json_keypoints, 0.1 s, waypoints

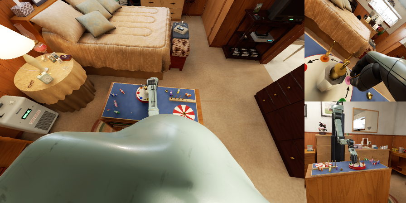R 658 242 852, 4 -7 -100, 96 28 2, 1, tips 20 45 148, 30 65 150, 8 65 150, -13 51 68. Base. Head 21 62. Camera 69 24 1696, 45 17 -88, 37 -93 0
{"arm": {"points": [653.1, 250.2, 971.4, 647.8, 239.4, 851.5, 668.1, 245.2, 851.9], "thumb": [20.0, 44.8, 148.0], "index": [30.5, 65.0, 149.8], "middle": [8.4, 64.9, 149.6], "ring": [-13.4, 51.3, 67.8]}, "base": [0.0, 0.0, 0.000], "head": [0.374, 1.081]}

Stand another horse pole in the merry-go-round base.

{"arm": {"points": [651.8, 250.2, 971.7, 638.8, 237.2, 851.5, 676.1, 248.0, 852.6], "thumb": [19.0, 36.1, 148.4], "index": [31.2, 75.2, 150.1], "middle": [8.3, 76.0, 149.9], "ring": [-13.4, 47.7, 78.1]}, "base": [0.6, 0.0, 0.001], "head": [0.357, 1.081]}
